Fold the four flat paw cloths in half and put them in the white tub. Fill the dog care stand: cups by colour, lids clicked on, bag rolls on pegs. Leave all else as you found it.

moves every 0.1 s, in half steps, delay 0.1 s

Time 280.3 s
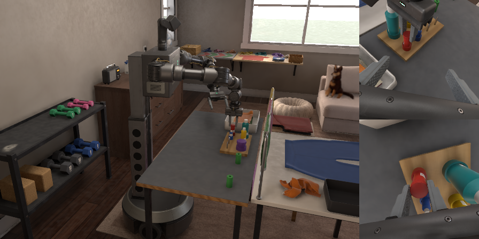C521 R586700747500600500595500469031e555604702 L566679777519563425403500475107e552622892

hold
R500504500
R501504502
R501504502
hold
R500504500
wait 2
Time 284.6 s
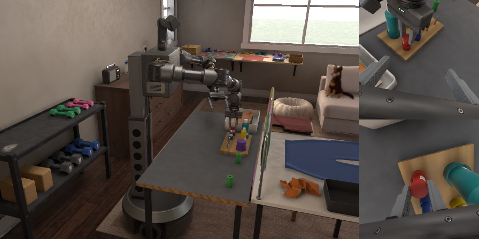C521 R586703747501600501595499469031e555607703 L566679777519563425403500475107e552622892

R499496498
R499492498
R497492499
hold
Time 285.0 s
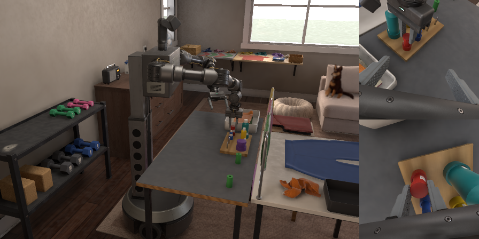C521 R586702747500600500595500469031e555606702 L566679777519563425403500475107e552622892

hold
hold
R499506498e499486503
R499508498e499488503
R499510498e500494504
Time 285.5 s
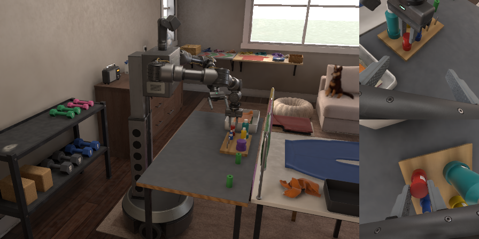C521 R586702747500600501595500469031e555606702 L566679777519563425403500475107e552622892

R499510498e501502502
Re501498502
hold
hold
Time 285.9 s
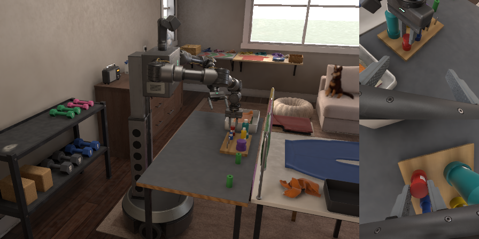C521 R586703747500600500595500469031e555606703 L566679777519563425403500475107e552622892

hold
hold
R499502498498500501524
hold
hold
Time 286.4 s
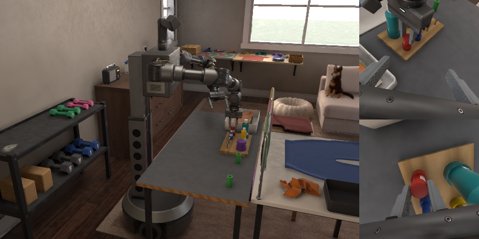C521 R586703747500600500595500469031e555606703 L566679777519563425403500475107e552622892

hold
hold
hold
hold
hold
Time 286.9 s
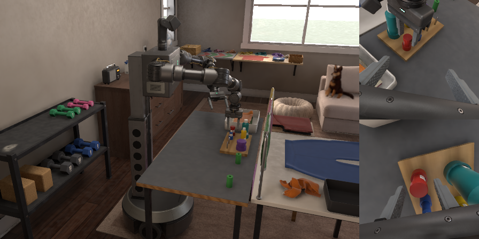C521 R586703747500600500595500469055e555606703 L566679777519563425403500475107e552622892

R500492500
R500480500
R500468500
R497466495
R488468466
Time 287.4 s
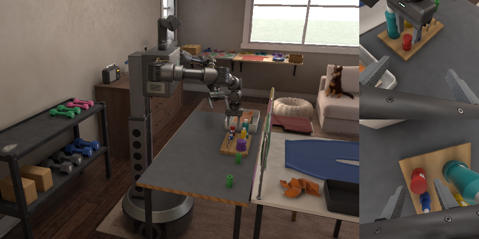C521 R586699747500600500595500469055e555604702 L566679777519563425403500475107e552622892

R479472432
R475482409
R477490399e486470398
R479498400
